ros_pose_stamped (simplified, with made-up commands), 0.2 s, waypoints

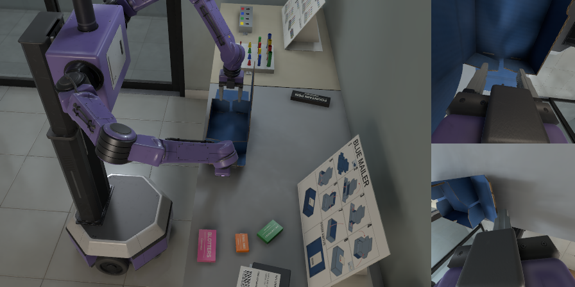R 524 -245 67, 0 50 -87, 1 -87 -50, 0. L 530 132 80, 0 0 -100, -100 3 0, 65. Base. Camera 552 -1223 1175, -4 70 -71, 100 7 2
right_pose: {position: {x: 0.5244, y: -0.2446, z: 0.0669}, orientation: {x: -0.966, y: -0.005, z: -0.001, w: 0.259}}
right_gripper: {position: 0.0000}
left_pose: {position: {x: 0.5301, y: 0.1322, z: 0.0802}, orientation: {x: -0.698, y: 0.716, z: 0.000, w: 0.000}}
left_gripper: {position: 0.0645}
base: {forward: 0.0000, left: 0.0000, turn_left: 0.000}

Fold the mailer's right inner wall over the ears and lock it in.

right_pose: {position: {x: 0.5267, y: -0.2245, z: 0.0884}, orientation: {x: -0.959, y: 0.010, z: 0.000, w: 0.284}}
right_gripper: {position: 0.0375}
left_pose: {position: {x: 0.5302, y: 0.1335, z: 0.0729}, orientation: {x: -0.699, y: 0.715, z: 0.000, w: 0.001}}
left_gripper: {position: 0.0651}
